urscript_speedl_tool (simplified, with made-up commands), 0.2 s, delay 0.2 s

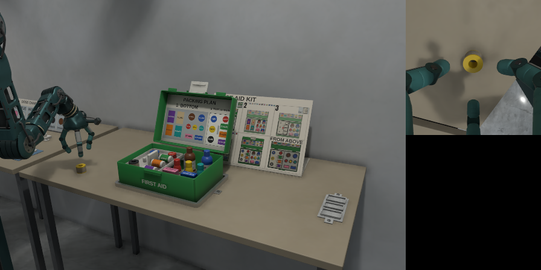R -504 493 1278, -1 100 1, -58 1 -81, 69, tips 0 -43 153, 37 21 152, -37 21 153. Base. Camera 1391, -1 33 94, 100 3 0

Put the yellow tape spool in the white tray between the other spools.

speedl(in_tool([-0.010, 0.002, 0.040, 0.04, 0.01, -0.03]), a=5)
rq_move(136)
set_thumb([0.000, 0.000, 0.000])
set_index([0.000, 0.000, 0.000])
set_middle([0.000, 0.000, 0.000])
set_base([0.000, 0.000, 0.00])
